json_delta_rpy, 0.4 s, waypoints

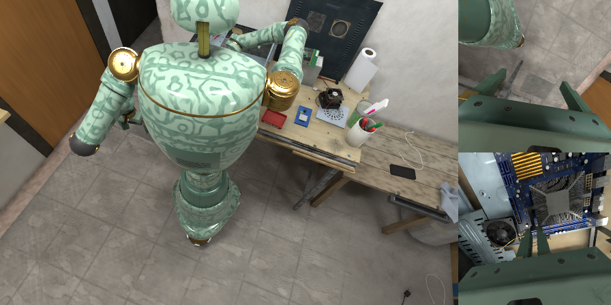R 431 -65 962, 0 -1 -100, -19 -98 1, 10. L 116 370 835, -1 -1 -100, 1 100 -1, 110. Base. Camera -550 -116 1934, 49 0 -87, 14 -99 8

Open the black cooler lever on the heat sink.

{"right": {"position": {"x": 4.7, "y": -1.1, "z": 17.3}, "rotation": {"roll": 0.1, "pitch": -0.1, "yaw": 0.0}, "grip": 0.00}, "base": {"forward": 0.1, "left": 0.0, "turn_left": 0.0}}
